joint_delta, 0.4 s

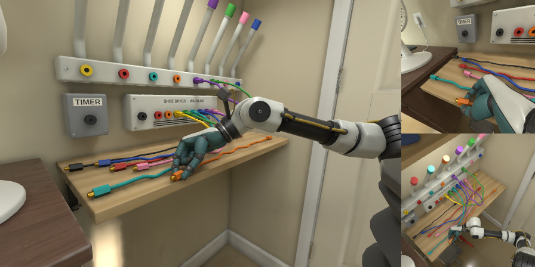R joints -2 42 120 51 -52 47, 472 -261 794, 13 66 -74, 97 -23 -4, 5, tips 15 32 125, 16 59 125, 7 45 63, -10 43 57, -22 42 51. Torso joints 255. Base. Camera 258 113 979, 40 -90 -20, -91 -41 3

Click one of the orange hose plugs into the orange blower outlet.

R500497499497498499495t503528489i504475489m500500500r500500499l500500500
